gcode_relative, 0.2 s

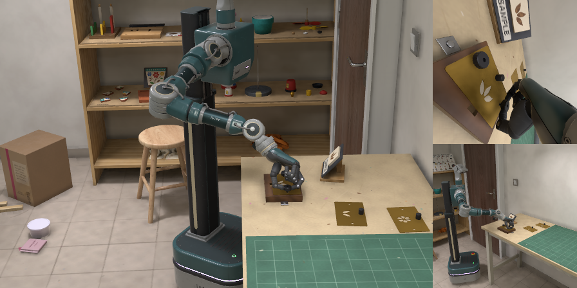R 555 -458 32, 30 -51 -81, 82 57 -5, 11, tips 18 29 107, 18 63 108, 7 45 62, -10 43 56, -22 41 51. Base. Camera 1341 -2020 960, -51 76 -40, 84 54 -4

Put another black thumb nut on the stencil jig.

G91 G1 X0.8 Y0.0 Z-2.3 A0.0 B0.0 C0.0 S0.0
M100 (thumb) -1.6 -0.4 -1.4
